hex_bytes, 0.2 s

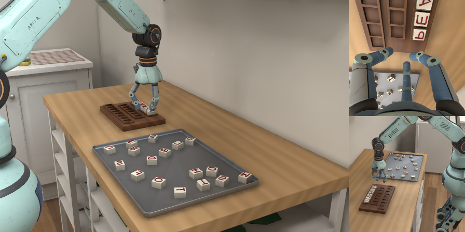R -90 421 1305, 1 100 4, 100 -1 4, 32, tips 0 -42 147, 13 7 147, -13 7 147. Base. Camera 1377, 0 33 94, 100 1 0

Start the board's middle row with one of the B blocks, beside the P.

5128B97ED8057EF9E4C5D800800800800800800800800800800800800
